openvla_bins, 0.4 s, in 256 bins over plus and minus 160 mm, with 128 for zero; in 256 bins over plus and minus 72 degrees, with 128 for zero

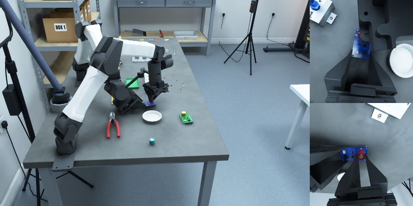R -16 -23 1243, 7 89 45, 82 -31 49, 18. L -59 2 1231, 55 56 61, 36 50 -79, 44. Camera 667, 1 -85 -53

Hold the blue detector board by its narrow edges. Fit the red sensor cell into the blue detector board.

127 129 128 128 128 128 117 128 128 128 128 128 128 208
